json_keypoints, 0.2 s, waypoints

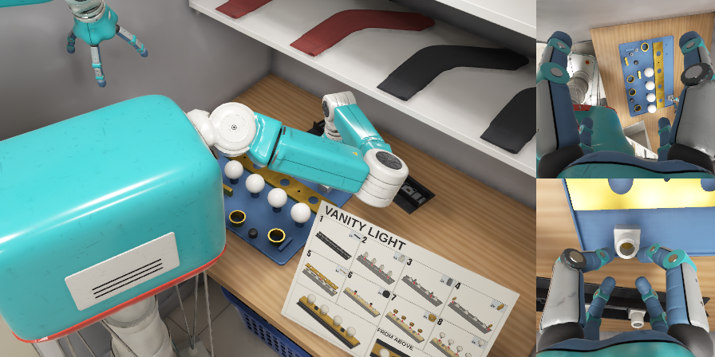R 98 -625 79, -1 -1 -100, 89 -46 -1, 37, tips 0 -25 123, 25 0 123, 0 26 124, -26 0 124. L 272 -140 510, 32 -19 -93, 78 -50 37, 126, tips 0 73 123, 73 0 123, 0 -73 123, -73 0 123. Base. Camera -698 70 1157, 58 -36 -73, -51 -86 2
{"right": {"points": [99.6, -623.3, 198.5, 72.4, -611.4, 78.7, 123.6, -637.7, 78.3], "thumb": [0.0, -25.3, 123.5], "index": [25.3, 0.0, 123.4], "middle": [0.0, 25.6, 123.5], "ring": [-26.3, 0.0, 123.8]}, "left": {"points": [233.7, -117.8, 621.6, 329.2, -176.9, 537.3, 215.1, -103.4, 483.1], "thumb": [0.0, 72.7, 123.1], "index": [72.8, 0.0, 123.1], "middle": [0.0, -72.8, 123.1], "ring": [-72.8, 0.0, 123.1]}, "base": [0.0, 0.0, 0.000]}

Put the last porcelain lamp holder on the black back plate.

{"right": {"points": [99.5, -623.2, 198.5, 72.2, -611.0, 78.7, 123.7, -637.5, 78.3], "thumb": [0.0, -26.2, 123.4], "index": [25.4, 0.0, 123.3], "middle": [0.0, 25.8, 123.5], "ring": [-26.4, 0.0, 123.7]}, "left": {"points": [233.8, -117.7, 621.9, 329.2, -176.8, 537.4, 215.1, -103.4, 483.5]}}
